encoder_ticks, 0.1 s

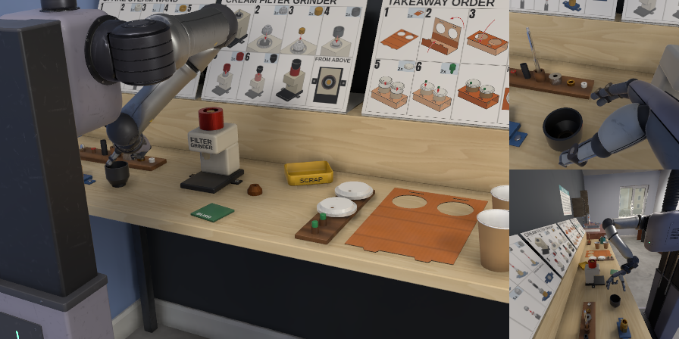R joints 95 -2 42 125 6 77 10, 337 148 85, 14 70 -71, 98 -19 0, 76, tips 12 -5 104, 20 84 105, 5 84 106, -8 34 55. Torso joints 829. Base. Camera -827 -889 603, 81 47 -35, 49 -87 -5
3125,2024,2523,3469,2115,2925,2163,76,12,-5,104,20,84,105,5,84,106,-8,34,55,829,0,0,2048

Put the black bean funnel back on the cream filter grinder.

3105,2007,2521,3427,2114,2910,2162,72,12,0,105,20,82,106,5,82,106,-8,34,55,828,0,0,2048
